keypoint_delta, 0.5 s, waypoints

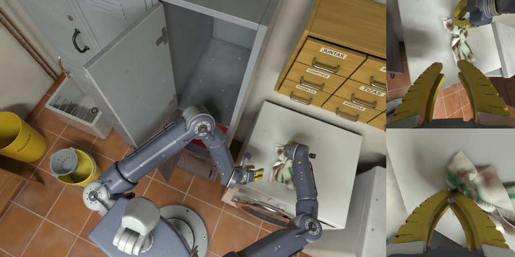R 522 1352 455, 17 90 39, -37 43 -82, 2. L 309 1268 305, 68 69 27, 72 -54 -43, 32. Camera 2229, -1 92 39, 100 1 0

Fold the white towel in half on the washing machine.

R500500500509490519492510481 L500500500497502502503498498
